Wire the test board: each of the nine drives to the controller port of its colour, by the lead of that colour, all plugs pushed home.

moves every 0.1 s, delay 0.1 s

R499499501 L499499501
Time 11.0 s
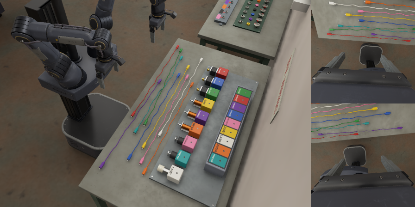C553 R451740465500600500456500410110e373676473 L506746552500600500456500410110e450677606

B503498500
B511492501
R500500499 L500500499 B522484501
B532476502
B540470502
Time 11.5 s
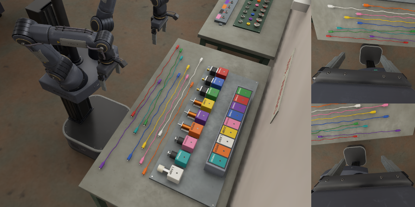C553 R454739459500600500457500410110e376676468 L510746546500600500456500410110e452677601

B545466502
B549464502
B550463503
B547465503
B543468502
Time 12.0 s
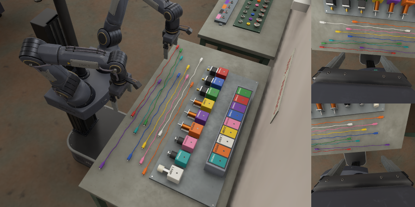C553 R470740431500600500457500410110e391676441 L525746518500600500457500410110e466677574

B536474502
B528480501
B518487501
hold
hold
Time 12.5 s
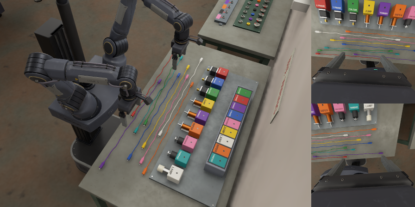C553 R480740414500600500458500409110e401676422 L534746502500600500458500409110e476677555

hold
hold
hold
hold
hold
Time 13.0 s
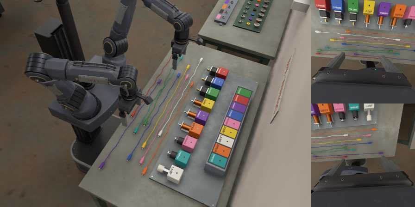C553 R480740415500600500458500409110e402676421 L534746502500600500458500409110e476677555

hold
R500502502500498501460 L501502504501502500460
R502505503499496503460 L503505507502504501460
R505510505498493505460 L506509513505507502460
R507514508498489506500 L509512520507511502500
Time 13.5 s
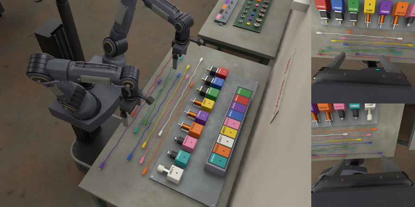C553 R481741415497600499462498408108e403676421 L535748505499600502454502411102e477677555

R509518509497486508460 L513516525508514503460
R509520510497485510460 L514518527509515503460
R510522510496484510460 L515519529510516503460
R510522510496484510469 L514518529511516503460
R510521511497484510500 L514519529511516503460
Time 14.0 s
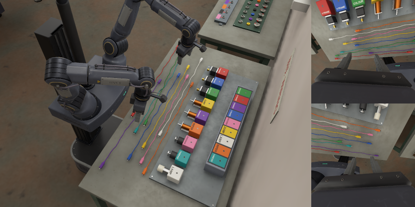C553 R486752420482598490489488401036e418679418 L542757519496598520432512428066e483679552

R511521510497484510500 L515519528510516503467
R511521510496484510500 L516518528510516503500
R511520509496484509500 L516518528510515503500
R511520509497484509500 L515517528510515503500
R511521510497484510500 L515518529510516504500
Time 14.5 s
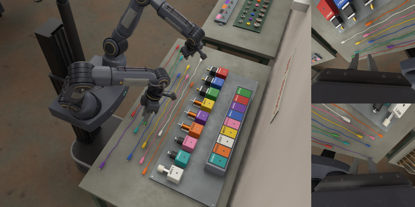C553 R492764426469592476522482404026e437684419 L551768534498592539413517454026e490683550

R511521509497484510500 L516518528510516504500
R512521509496483510500 L516518528511517503500
R512521509496484510500 L516517527510517503500
R512521509497484510500 L516517527510516503500
R512521509497484510500 L516519528510516503500
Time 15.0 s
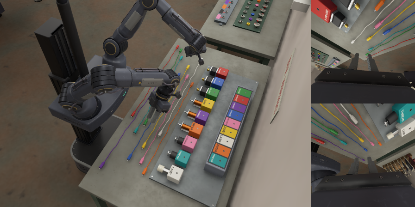C553 R499775431462583459553483417026e455693424 L560778549506583555402516486026e497687549

R512521508497484509500 L516519527510516503500
R512525509496484509500 L516521526510516503500
R512528508496484509500 L517524526510516503500
R512531509497484510500 L516528525510515503500
R512533508497485509500 L515531524509515503500
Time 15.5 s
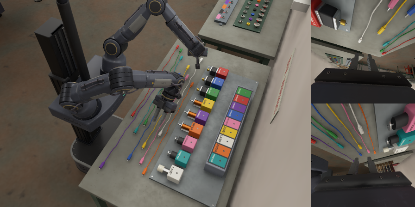C553 R506789436462572442578491438026e470705433 L569790564519573566402509518026e504693548

R511532507497486508500e522530515 L514529522508514502500
R509527506498488507500 L512524518507512501500
R506520505499491505500 L508517513506509501500
R504512503499495503500 L504511507503505501500
R501505501 L501504503501502500500
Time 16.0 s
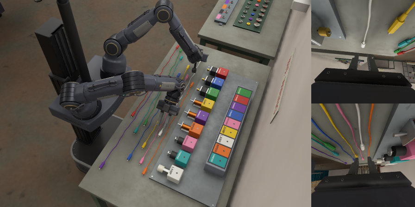C553 R512803439466565432589499455026e480719442 L576803574530565570408501538026e513702546

R499501500500499500500
hold
hold
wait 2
R498499499 L499498500
L498497500
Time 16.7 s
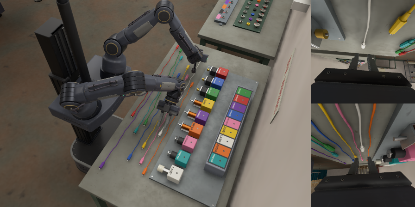C553 R512804440467564431590500457026e481720443 L576805575531564570408500540026e513703545

R498499499
hold
hold
R498503498500500500497 L500503501500501500497
R497507496 L501507503501502500500
R496513493 L502513506501502500500
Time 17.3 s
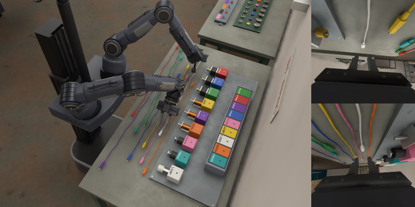C553 R512805439467564431590500457026e481720442 L576805575531565570409500541026e513703546

R495516492 L503517507500503500500
R496517493 L503518506
R497514496 L501515504500501500500
R498510498 L500510502500501500500
R499505499 L499505500
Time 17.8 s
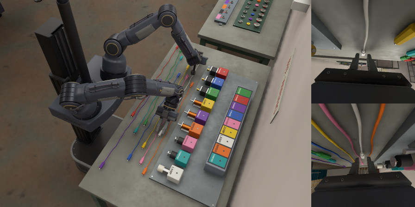C553 R510813436467564431590500457023e482724441 L578813578533564569410500544023e518709545

R499502499
hold
R498500500500499499477 L499499499500500500477
hold
R499499500
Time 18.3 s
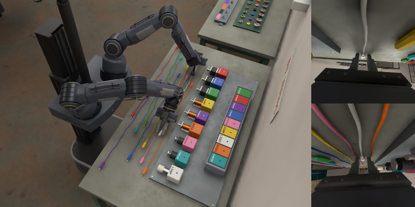C553 R510815436468564430591500458023e483724441 L578815578534564569410500544023e518710545

hold
hold
hold
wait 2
R498494501501501499500 L497493500499499500500e497496506
R496487502502502498500 L495486500498498499500
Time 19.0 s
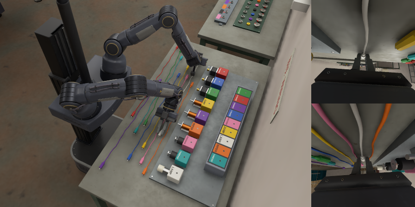C553 R510814436468564430591499458013e483724441 L578815578534564569410500544014e518710545

R493476505503502496500 L491475501495497499500
R491467507504503494500 L489465501493496499500
R490458509505504493500e479467487 L486457501491495499500
R489453510506505492500e475466485 L485452501490495499500
R489454507507506492500 L485452498489494499500
